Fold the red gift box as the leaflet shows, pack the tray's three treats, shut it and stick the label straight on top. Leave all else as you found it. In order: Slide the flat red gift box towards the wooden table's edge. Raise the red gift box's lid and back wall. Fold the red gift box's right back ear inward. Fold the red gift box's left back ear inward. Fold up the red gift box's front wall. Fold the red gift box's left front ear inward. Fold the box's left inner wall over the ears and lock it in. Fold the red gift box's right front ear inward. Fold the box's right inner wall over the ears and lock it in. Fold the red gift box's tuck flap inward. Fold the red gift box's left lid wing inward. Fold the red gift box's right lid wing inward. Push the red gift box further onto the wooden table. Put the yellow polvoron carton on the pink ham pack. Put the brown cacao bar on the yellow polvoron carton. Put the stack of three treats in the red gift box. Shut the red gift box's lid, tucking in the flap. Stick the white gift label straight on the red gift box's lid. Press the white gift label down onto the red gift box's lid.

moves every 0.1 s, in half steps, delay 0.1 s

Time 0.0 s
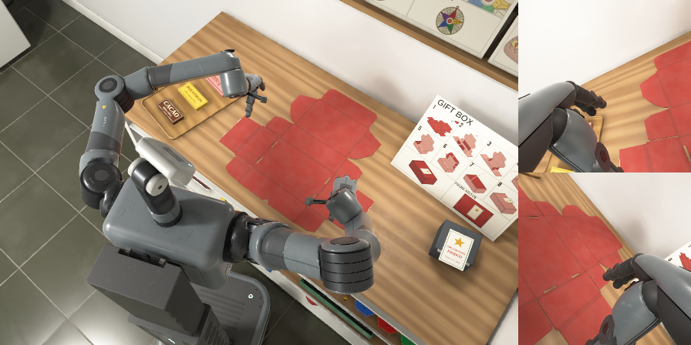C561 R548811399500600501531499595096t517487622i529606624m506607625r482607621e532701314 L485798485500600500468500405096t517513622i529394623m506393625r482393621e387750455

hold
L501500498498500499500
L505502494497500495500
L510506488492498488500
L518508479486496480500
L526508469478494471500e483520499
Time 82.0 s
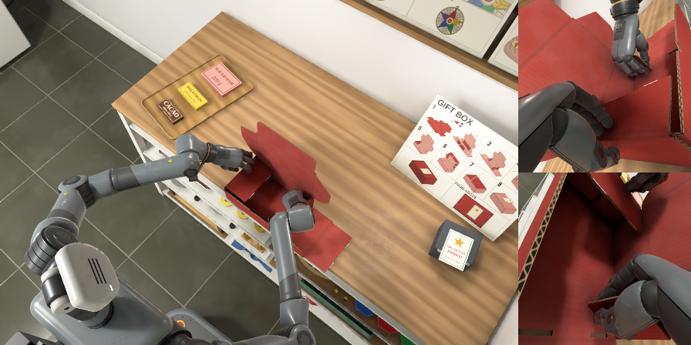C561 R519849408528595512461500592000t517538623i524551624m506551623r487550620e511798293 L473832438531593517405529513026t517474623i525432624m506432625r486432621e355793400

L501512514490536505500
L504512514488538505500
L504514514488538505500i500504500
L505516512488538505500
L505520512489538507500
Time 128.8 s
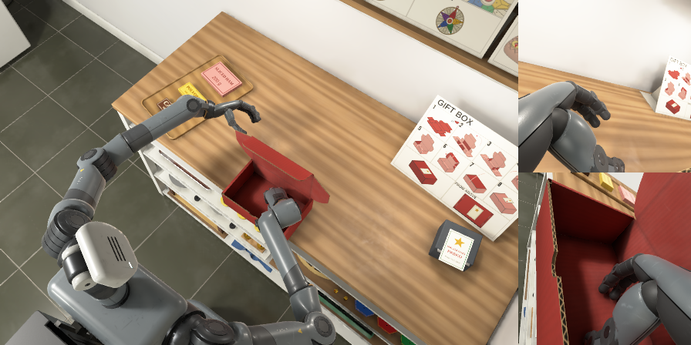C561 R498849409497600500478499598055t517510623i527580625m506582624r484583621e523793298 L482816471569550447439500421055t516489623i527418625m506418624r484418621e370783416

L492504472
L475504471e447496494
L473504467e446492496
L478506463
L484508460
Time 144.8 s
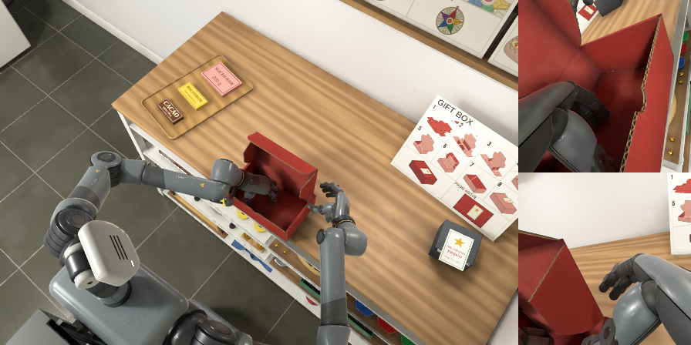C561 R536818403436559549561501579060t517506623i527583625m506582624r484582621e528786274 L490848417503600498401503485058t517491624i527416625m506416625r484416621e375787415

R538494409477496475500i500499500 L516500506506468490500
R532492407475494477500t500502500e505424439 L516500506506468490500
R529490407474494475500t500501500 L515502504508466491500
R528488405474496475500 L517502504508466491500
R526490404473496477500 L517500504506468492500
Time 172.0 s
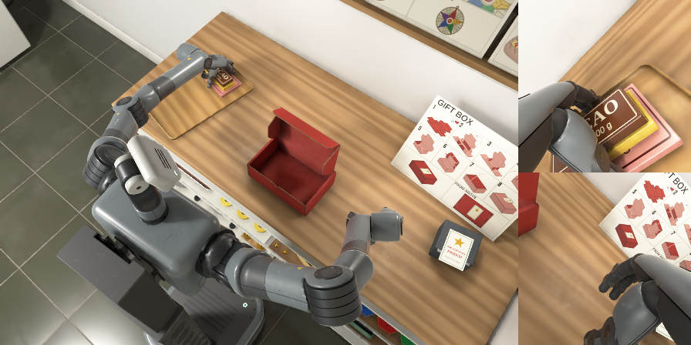C561 R576812372490598486558517580055t517511624i527582625m506583624r484582621e525706302 L449849553500600500421500438096t516509623i529395624m506397624r482397621e389782463

L498490499
L498472499
L500466500t502463503i499518504m500515500r500505501
L500478500
L500488500
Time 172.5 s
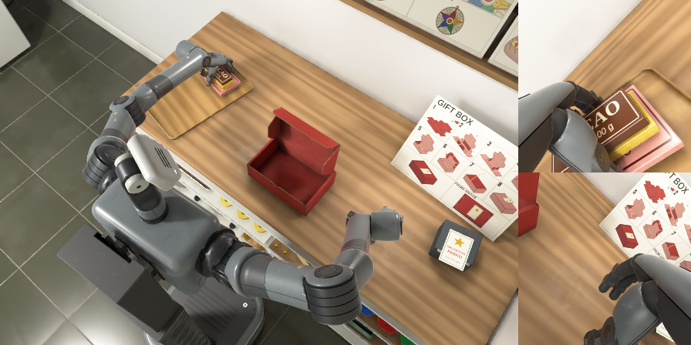C561 R576812373490598486558518580055t517511624i527582625m506583624r484582621e525706302 L449846553500600500421500438096t516510623i529397624m506398625r482397621e386782463

hold
hold
hold
R500498497 Le500492503
R500490497e501490498 L501486498t503463503i499517504r500505501e497482503
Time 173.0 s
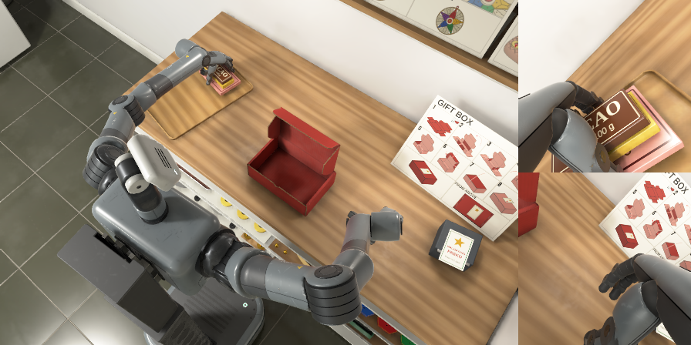C561 R576812373490598486558518580055t517511624i527582625m506583624r484582621e525706302 L449845553500600500421500438096t516510623i529396624m506398625r482397621e386781463

R501476498e500478500 L501472498e499472502
R498462499e500464500 L500458500e499464502
R498450499e497456497 L498446499e496456502
R498446499e495454496 L498442499e494454500
R500454497e498456499 L498450499e497456500
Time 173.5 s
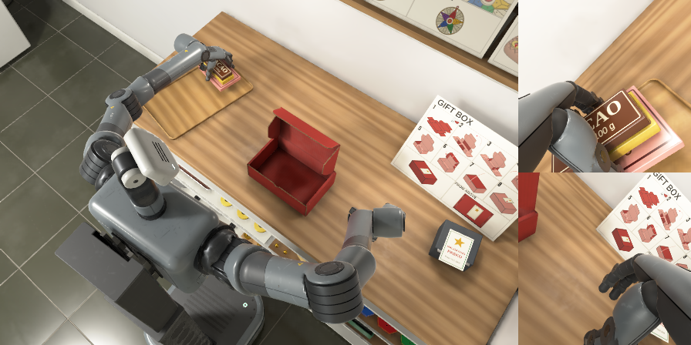C561 R576804373490598486558517580055t517511624i527582625m506583624r484582621e525699301 L449837553500600500421500438096t517510623i529396624m506398625r482398621e385773463

R500460497e500458500 L498456499e500458500
R501458498e500458500 L501454498e500458500
R501458498e500458500 L501454498e500456500
R500458497e500458500 L500454497t502462503i499516504r500505501e500456500
R498458499e500458500 L498456499e500456500
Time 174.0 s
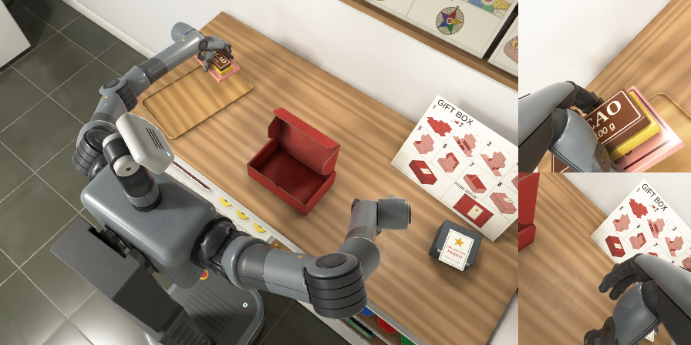C561 R576792373490598486558517580055t517511624i527582625m506583624r484582621e525687301 L449824553500600500421500438096t517510623i529396624m506398625r482398621e385761464

R498466499e503462503 L498462499e503460500
R498480499e506472502 L500476500e506470500
hold
hold
R501500498 Li500516504r499505501
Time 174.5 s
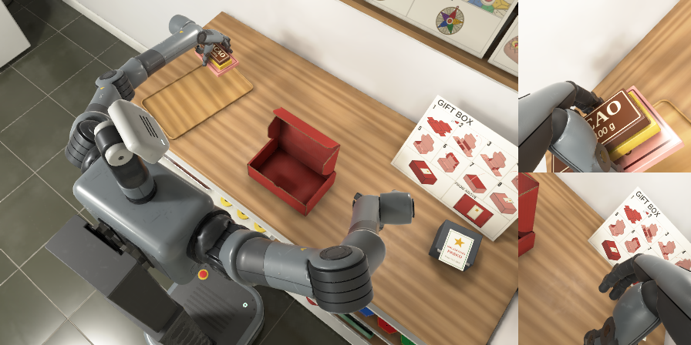C561 R576785373490598486558518580055t517511624i527582625m506583624r484582621e526678301 L449817553500600500421500438096t517510623i529396624m506398625r482398621e386753463

L498494499i500516504r499505501
Li500516504r499505501
L500496482500498500500i500516504r499505501
L504498446500494500500i500516504r499505501
L505500413500494500500i500516504r499505501
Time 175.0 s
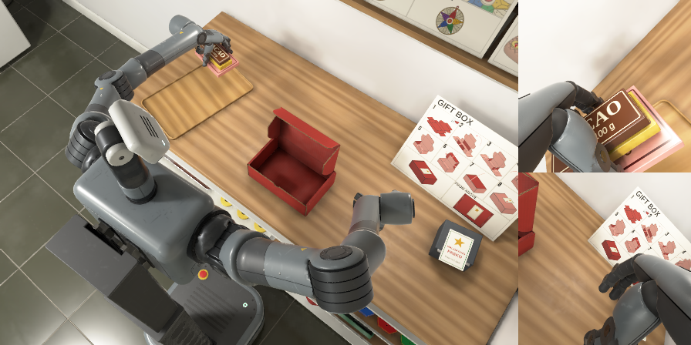C561 R576785373490598486558518580055t517511624i527582625m506583624r484582621e526679301 L449817552500600500422500438096t517510623i529396624m506398625r482398621e383753463

L507500399500494500500i500516504r499505501
L507498399500492500500i500515504r499505501
L509500400498492499500i500515504r499505501
L510502401498494499500i500515504r499505501
L510502401499494502500i500515504r499505501
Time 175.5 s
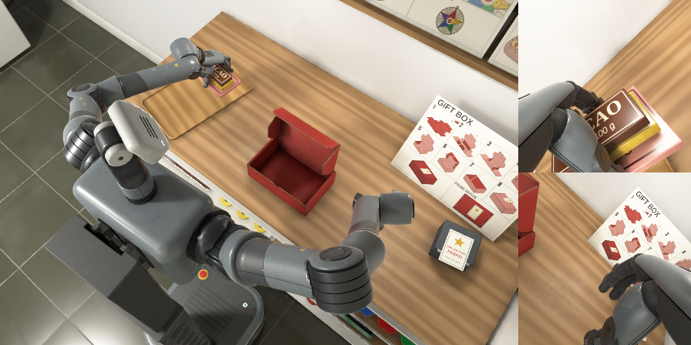C561 R576785372490598486558517580055t517511624i527582625m506583624r484582621e526679301 L451818526500600501426500432096t517510623i529396624m506398625r482398621e362758455

L509502403499494502500i500515504r499505501
L510500401498494499500i500515504r499505501
L509500400498494499500i500515504r499505501
L510502401499494502500i500515504r499505501
L510504401499494502500i500515503r499505501
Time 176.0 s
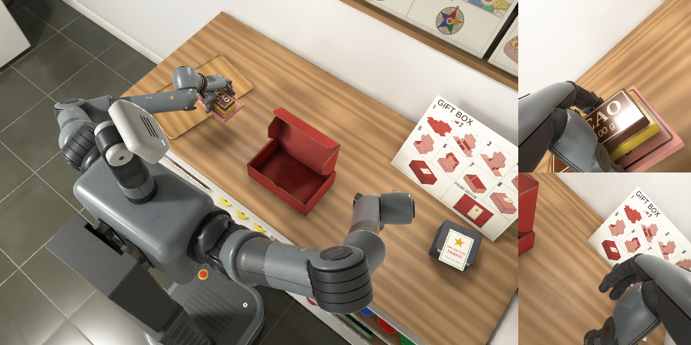C561 R576785372490598486558518580055t517511624i527582625m506583624r484582621e526679301 L453819499500600500431501428096t517510623i529396624m506398625r482398621e353763446

L512502403500494500500i500515503r499505501
L513502401500494500500i500515504r499505501
L513502401499496502500t501462503i500515504r499505501
L516502401499496502500i500515504m500516500r499505501e507528477
L520502402i500515504r499505501e514530478
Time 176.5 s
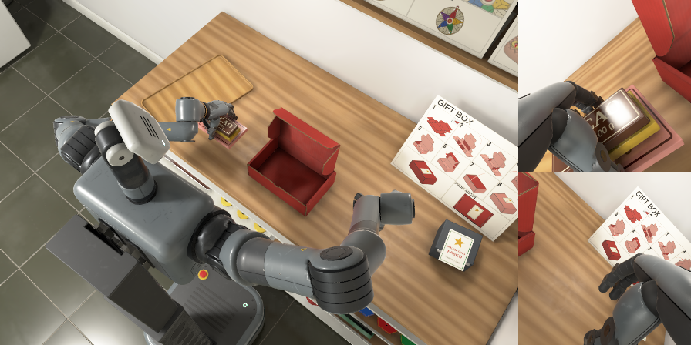C561 R576785372490598486558518580055t517511624i527582625m506583624r484582621e526679301 L457820472500600500435500424096t517509623i529396624m506398625r482397621e351772437

L529502407i501515504r499505501e524536478
L542502413i501515504r499505501e541542482
L556502422i501515504r499505501e558544487
L569504430i501515504r499505501e574542490
L577504437i501515504r499505501e584538490
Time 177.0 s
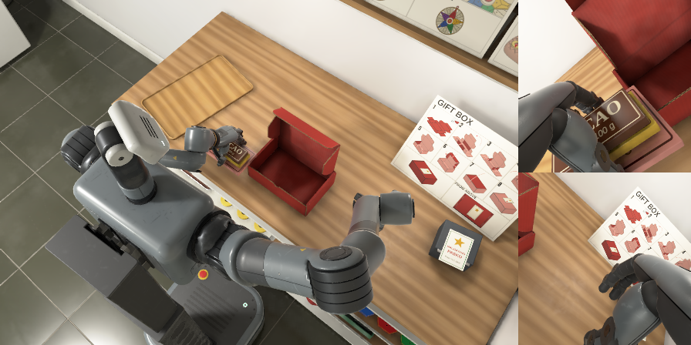C561 R576785372490598486558517580055t517511624i527582625m506583624r484582621e526679301 L466821447500600501436500423096t517509623i529396624m506398625r482397621e360782432

L580504442i501515504r499505501e587532490
L582504446498500499500i501515504r499505501e588526488
L582504446i501515504r499505501e591520485
L570502454i501514504r499505501e575512485
L536498476i501514503r499505501
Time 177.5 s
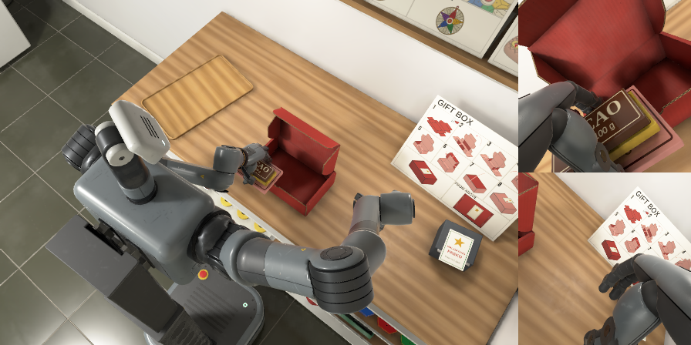C561 R576785372490598486558517580055t517511624i527582625m506583624r484582621e526679301 L489823431500600500436500423096t517509623i529396624m506398625r482397621e385791428

Li501514504r499505501
L496498502t501461503i501514504r499505501
Li501514503r499505501
L510498501i501514503r499505501
L543502499i501514503r499505501
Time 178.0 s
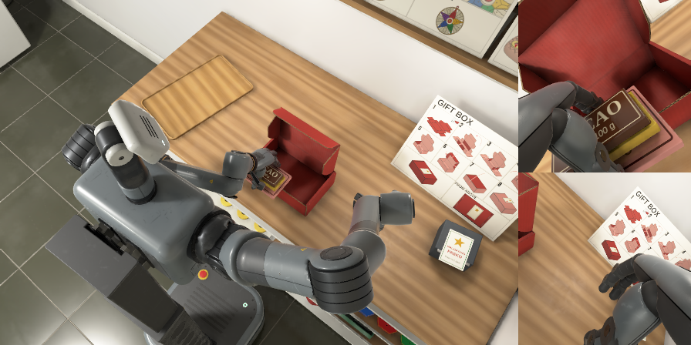C561 R576785372490598486558517580055t517511624i527582625m506583624r484582621e526679301 L493824428500600500436500423096t517509623i529396624m506398625r482397621e390791427

L568504500t502461503i501513503r499505501
L575506511t503461503i501513503r499505501
R500500500 L569508524i501513503r499505501
L554512538i501513503r499505501
L539526541i501513503r498505501
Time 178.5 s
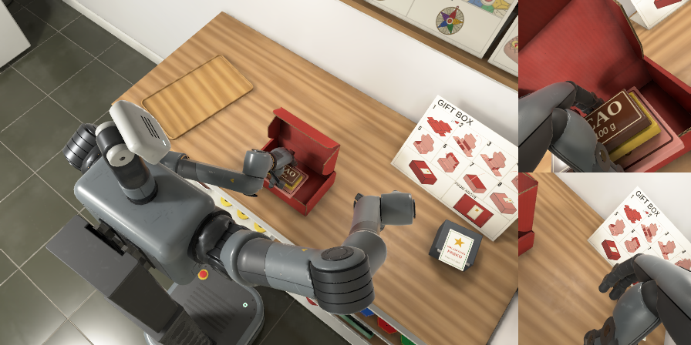C561 R576785372490598486558517580055t517511624i527582625m506583624r484582621e526679301 L509826431499600500436499423096t516510623i529396624m506398625r482398621e405789427

L525548529i501512503r498504501e518492507
L513564516i501512503r498504501e506498502
L503572505i501512503r498504501
L499564502i501512503r498505501
L497544500i501512503r498504501
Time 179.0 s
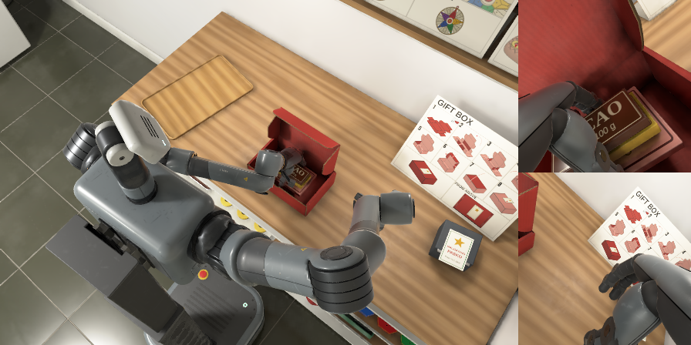C561 R576785373490598486558517580055t517511624i527582625m506583624r484582621e526679301 L516840437500600500436500423096t517510623i529396624m506398625r482398621e410788427

L496526499i502512503r498504501
L497520497i502512503m499515500r498504501
L498516499i502512503m499515500r498504501
L500506500t503460503i502512503m499515500r498504501
Li502512503m499515500r498504501
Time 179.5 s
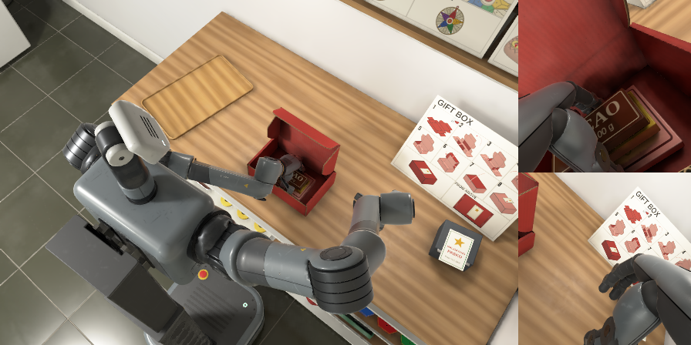C561 R576785372490598486558517580055t517511624i527582625m506583624r484582621e526679301 L516849437500600500436500423096t517510623i529396624m506398625r482398621e410789425

Li502512503m499515500r498504501
Li502512503m499515500r498504501
L500498500500500500500i502512503m499515500r498503501
Li502512503m499515500r498503500
Li502512503m499515500r498503500
Li502512503m499515500r498503500
L500498500500500500500i502512503m499515500r498504501
Li502512503m499515500r498504501
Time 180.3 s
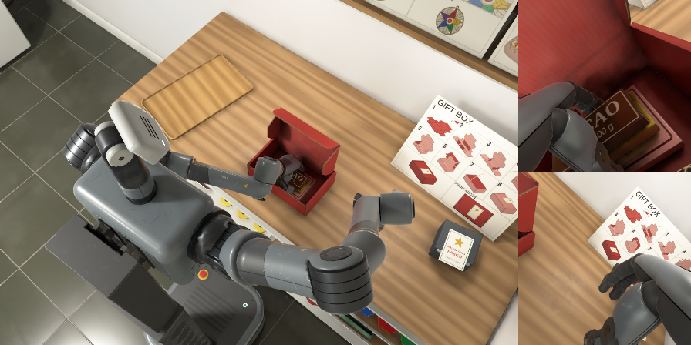C561 R576785372490598486558517580055t517511624i527582625m506583624r484582621e526679301 L516849437501600500436501423096t517510623i529396624m506398625r482398621e410789425

Li502511503m499515500r498504501
Li502511503m499515500r498504501
L500500500t502468504i502509503m499512501r498503501
Lt501488503i501503501m500505500r499501500
Lt500501500i500499500m500499500r500499500
Lt500501500
Lt500501499i500499499m500499500r500498500
Lt500501499i500498499m500498500r500498500
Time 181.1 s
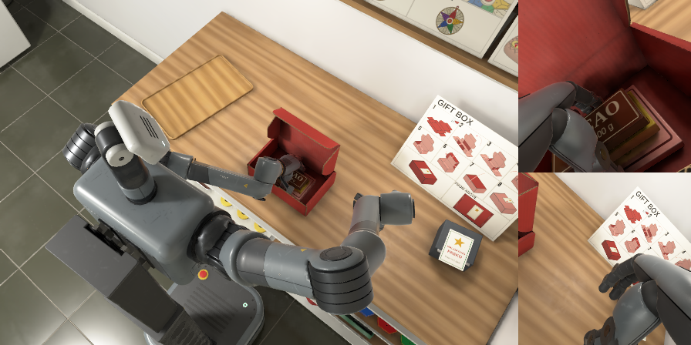C561 R576785372490598486558517580055t517511624i527582625m506583624r484582621e526679301 L516849437501600500436500423096t517512622i529395624m506396625r482396621e410789425

Lt500505498i501494497m500495499r499495499
L498500499t500505497i501491496m500494498r499495498
Lt500503499i501489495m500495498
Li500496498r500498499
hold
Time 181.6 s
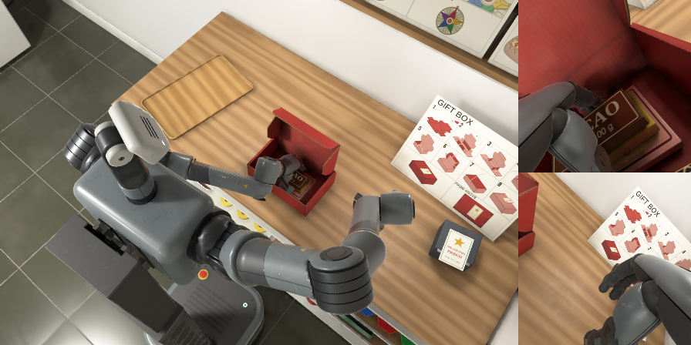C561 R576785372490598486558517580055t517511624i527582625m506583624r484582621e526679301 L516849437501600500436500423096t516517620i529390622m506390623r482390619e410789425

hold
L500498500
L500488500500500503500
L500476500
L500470500
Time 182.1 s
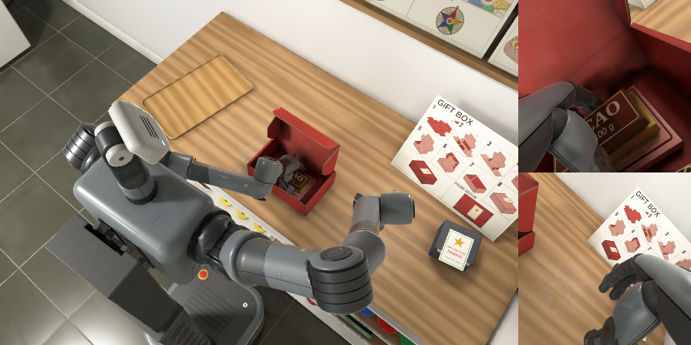C561 R576785372490598486558517580055t517511624i527582625m506583624r484582621e526679301 L516848437500600500436500423096t516517620i529393623m506389623r482390619e410789425

L499464502
L498440499
L495418496
L484414484497500503500e494494516
L470422467492500506500e493486530
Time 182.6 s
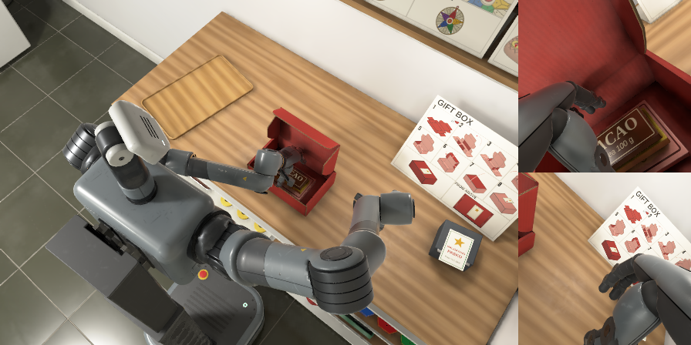C561 R576785372490598486558517580055t517511624i527582625m506583624r484582621e526679301 L515834437500600500436500423096t516517620i529393623m506389623r482390619e409788427

L456438450489502509500e486492522
L448452443488502511500e485504503
L463474461e490506494
hold
hold
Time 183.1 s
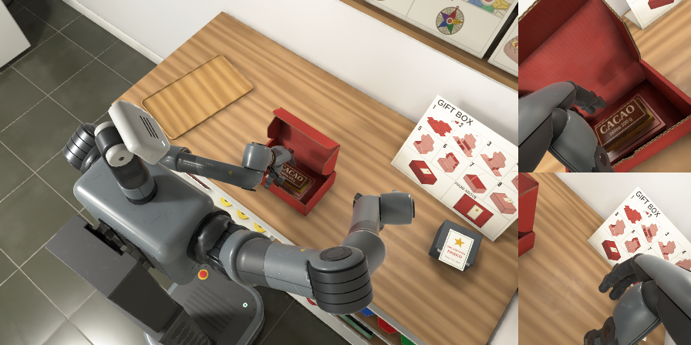C561 R576785372490598486558517580055t517511624i527582625m506583624r484582621e526679301 L505818426494600492436491424096t516517620i529393623m506389623r482390619e405788430

hold
L500500500
hold
L502480501496500505500t500494503i499506502m500505502r500505502
L506438508488500511500t500489504i499512502m500511502r501510502e536472528
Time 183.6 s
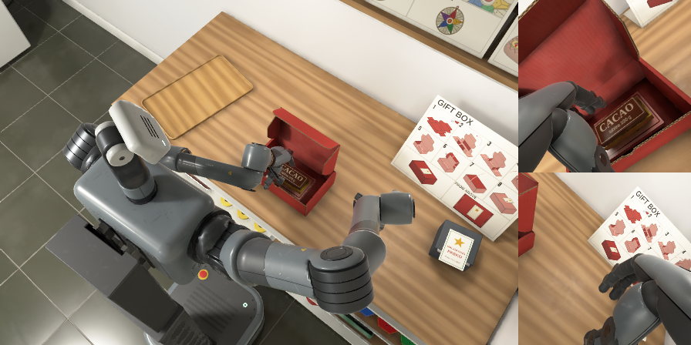C561 R576785372490598486558517580055t517511624i527582625m506583624r484582621e526679301 L505818426494599492436490424096t516517620i529393623m506389623r482390619e405788430

L511404512483500514500t500487503i499512501m500511502r501511501e552450550
L511394512481500516500t500488501i499509499m500510500r501511500e557436559
L509392511481500516500t500488500i499508499m500512500r501512500e557432553
L506390508483500514500t500490500i500504500m500512500r501512500e551426548
L511394512484502513500t500496500i500505500m500505500r500505500e545412552
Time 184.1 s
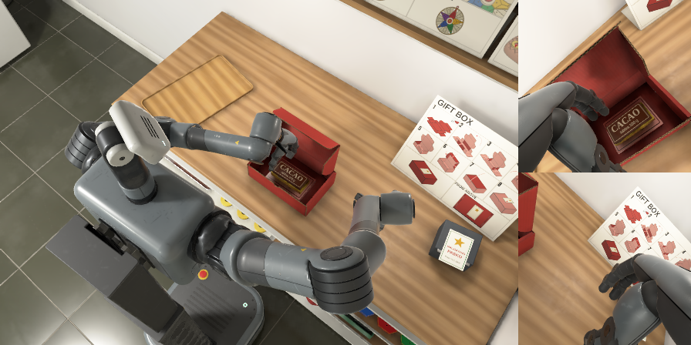C561 R576785373490598486558518580055t517511624i527582625m506583624r484582621e526679301 L507792428480595476439469427072t517497624i527411625m506408624r483408621e420771444

L525404529485502511500t500497500m500505500r500504500e543398555
L542422549488500511500t500498500i500502500m500501500e539390546
L557452566489500509500t501487500i500507500m500505500e536390535
L563482577491500508500t500498500i500501500m500501500e534396521
L566506582490498505500i500499500m500501500e539428497
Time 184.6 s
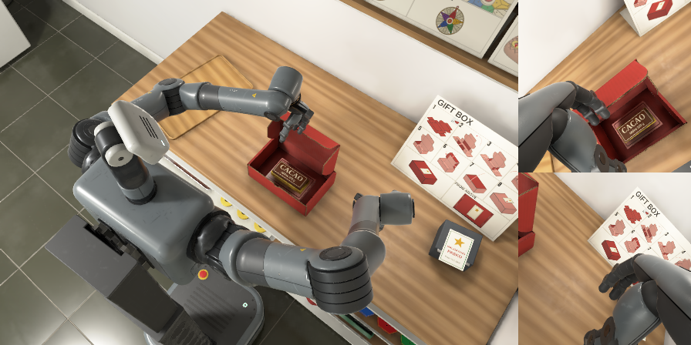C561 R576785372490598486558517580055t517511624i527582625m506583624r484582621e526679301 L515773437471590467442456432059t517491624i527416625m506414625r484414621e429747454

L563528577492498504500
L554552566496500502500i500498500
L540552549499500502500
L519532524t500501500
hold
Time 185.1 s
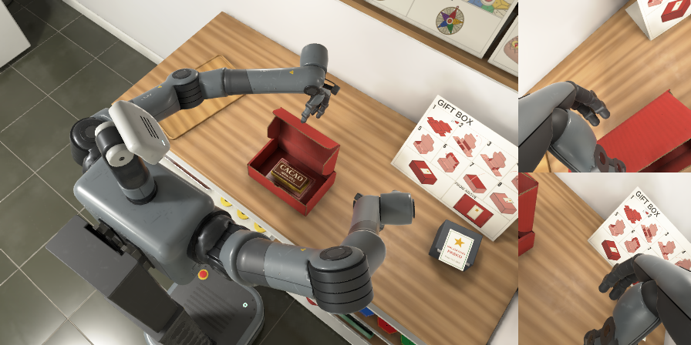C561 R576785372490598486558517580055t517511624i527582625m506583624r484582621e525679302 L530780456466585460445447435060t517491624i527415625m506415625r484414621e442735447

hold
L494508498503500497500
L494524492504500495500
L487530484508500494500
L476522472513500490500
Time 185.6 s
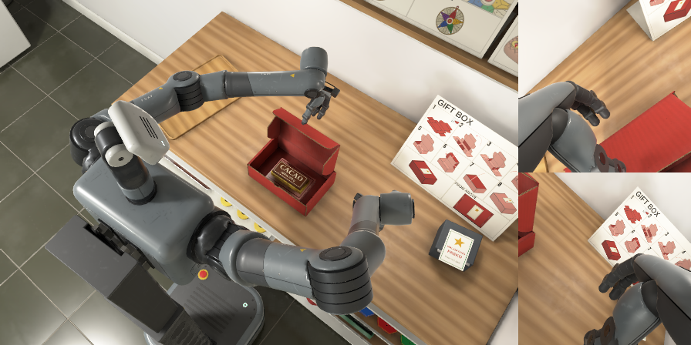C561 R576785372490598486558517580055t517511624i527582625m506583624r484582621e526679301 L530784456468587462444450434060t517492624i527415625m506415625r484414621e441738448

L466514463516500487500
L463514461517500486500
L464516459519500484500e447530523
L467518459521500481500e452526520
L468522460523500482500
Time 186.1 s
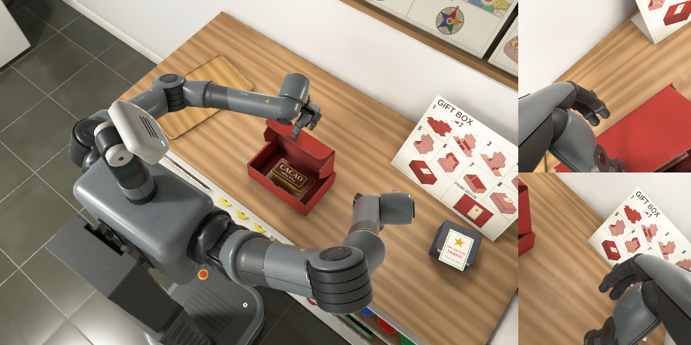C561 R576785372490598486558517580055t517511624i527582625m506583624r484582621e526679301 L522789447480595476439469427061t517492624i527415625m506415625r484414621e427748455

L469526463521500484500
L473530470519500484500
L481538476513500488500e474536494
L494540492507500495500e486532488
L512540513497500503500i500501500e503514490
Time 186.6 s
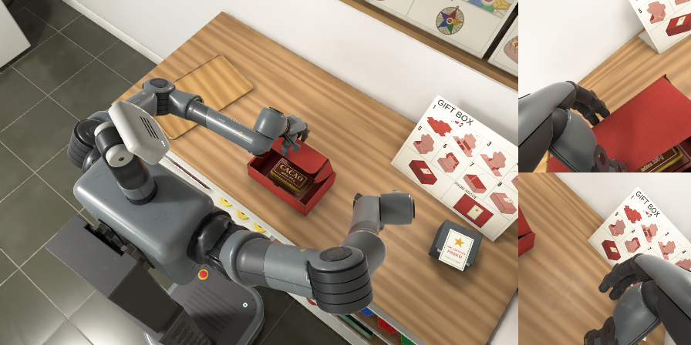C561 R576785372490598486558517580055t517511624i527582625m506583624r484582621e526679301 L515796438496600494436493424062t517493624i527414625m506414625r484414621e417756457

L519532524492500506500t500497500i500502500r500504500
L513518516t501492500i500504500m500502500r501506500
L505506507499500502500
Lm500502500r500501500
Lt500492500i500503500m500502500
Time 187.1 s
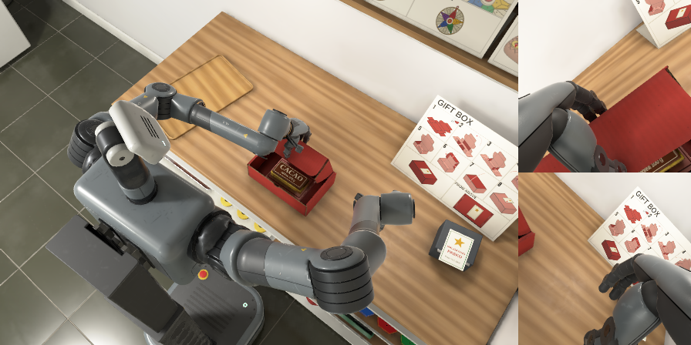C561 R576785372490598486558517580055t517511624i527582625m506583624r484582621e526679302 L518802441493599491436489424061t517493624i527416625m506415625r484418621e418758455

L503506505496500505500r500501500
L511516512487500512500t500495500r500501500
L511526512481500516500t500497500i500501500
L503534505487500512500
L495534496497500503500t500497500
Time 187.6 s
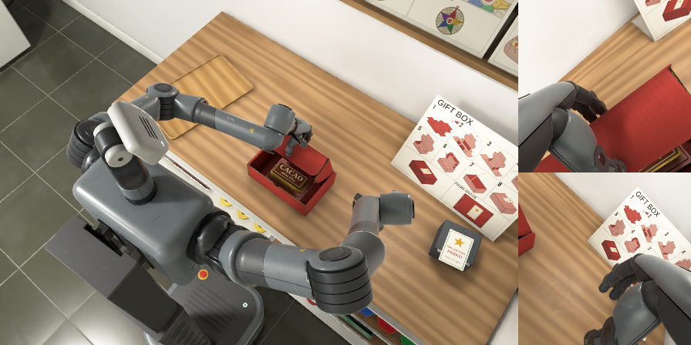C561 R576785372490598486558517580055t517511624i527582625m506583624r484582621e526679302 L519804442486598484437479425059t516492624i527417625m506416624r484418621e421757454

L486532486509500492500t501497500
L481528482519498484500t501496500i500500501m500499500
L480530480521498481500
L484532481520500483500
L484534484521500484500t501492500i500502499m500501500e479516498
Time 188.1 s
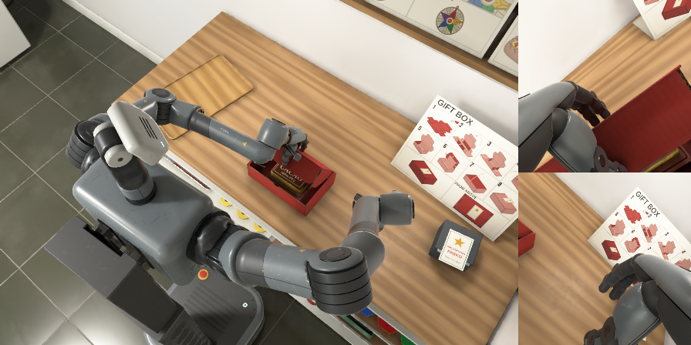C561 R576785372490598486558517580055t517511624i527582625m506583624r484582621e526679301 L516811438495600493436491424064t516496623i527416625m506415624r484418621e416762453

L486534486521500484500t501488500i500503499m500502500
L488534487521500484500
L489536488520500483500
L489538491520500483500
L491538492519500484500t502489500
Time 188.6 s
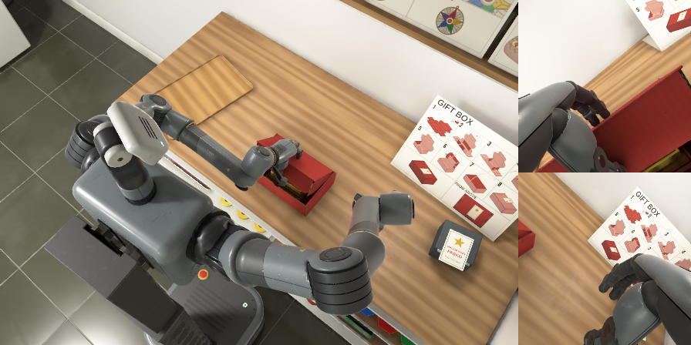C561 R576785372490598486558517580055t517511624i527582625m506583624r484582621e526679302 L512818434511599513436517425064t516496623i527416624m506415624r484418621e411767452

L495534496515498489500t502490500i500502500
L497526500508498494500t501491500m500502500
L500516503
Lt501493500i500501500
L503508505499500502500
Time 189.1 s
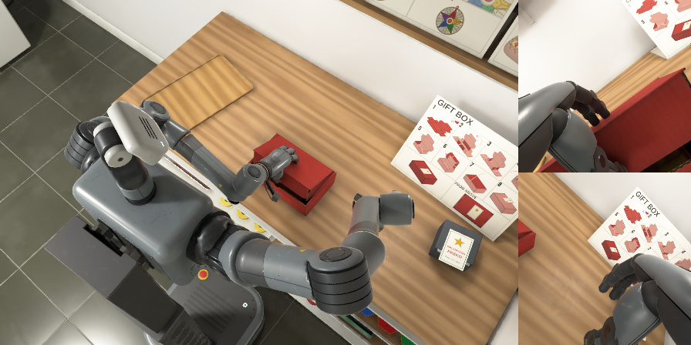C561 R576785372490598486558517580055t517511624i527582625m506583624r484582621e526679302 L511823432521595525439533428064t516496623i527416624m506415624r484418621e409771449

Lt501494501m500501501
hold
Li500500501
L497506497497500503500t501491500i500501500m500502500
L486506486495500506500t501487500i500503500m500503500e497500503
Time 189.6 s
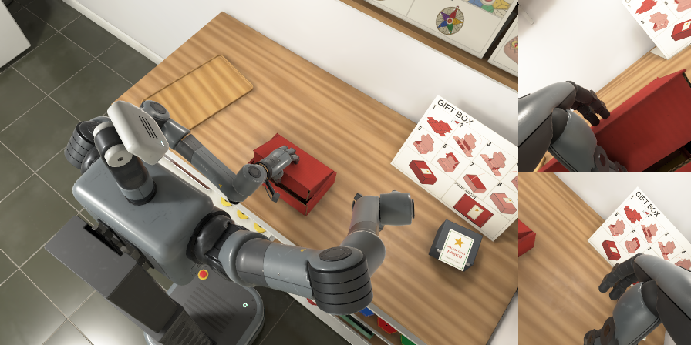C561 R576785372490598486558517580055t517511624i527582625m506583624r484582621e526679302 L511824432521594525439533428065t516497624i527416624m506414625r484418621e409771449

L481510479493500505500t501489500i500504500e496502502
L481514479495500503500t500492500i500505500m500506499
L483518480496500505500m500505499
L486524486496500505500t500496500i500504500m500504500r500501500
L491526489t500506500i500497500m500499500r500496500
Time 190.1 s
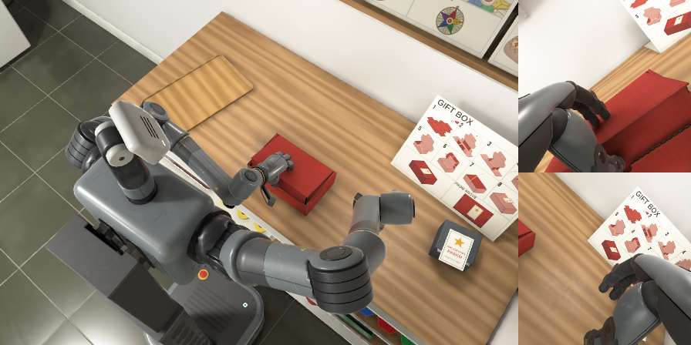C561 R576785372490598486558517580055t517511624i527582625m506583624r484582621e525679301 L507826428518596521438528427053t517486624i527418624m506416624r484418621e408772449

L494524492i500495500
L495516493m500499500
L497508497i500499500
hold
Lm500502500
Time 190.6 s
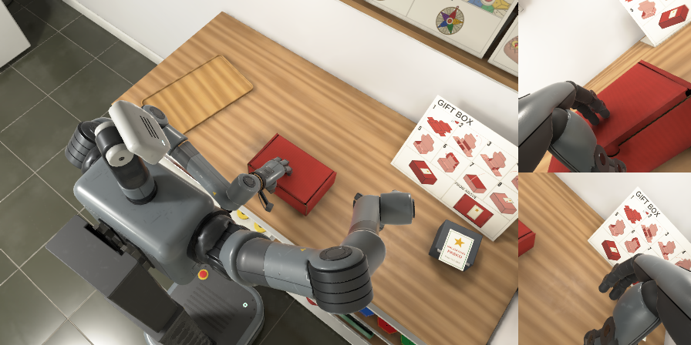C561 R576785372490598486558517580055t517511624i527582625m506583624r484582621e525679301 L505831426517596520438527426062t517492624i527414625m506413625r484415621e407774447

L497490497t500505500i500496500m500498500r500495500
L492468491t500507500i501493500m500494500r499493500
L484444494m500494500
L474428512497500503500m500497500e477476527
L465428536493500505500e464464540
